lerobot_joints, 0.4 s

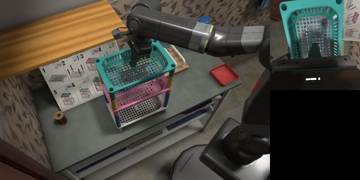R joints -18 23 67 11 82 131, 559 137 382, 9 22 -97, 92 -40 0, 0. Torso joints 461. Camera 189 515 1000, 38 -40 -83, -74 -67 -2
{"j1.pos": -17.9, "j2.pos": 22.6, "j3.pos": 66.6, "j4.pos": 10.6, "j5.pos": 81.6, "j6.pos": 130.8, "grip.pos": 0, "t1.pos": 460.7}

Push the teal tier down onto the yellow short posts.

{"j1.pos": -18.0, "j2.pos": 23.5, "j3.pos": 71.1, "j4.pos": 10.6, "j5.pos": 76.4, "j6.pos": 130.0, "grip.pos": 0, "t1.pos": 460.7}
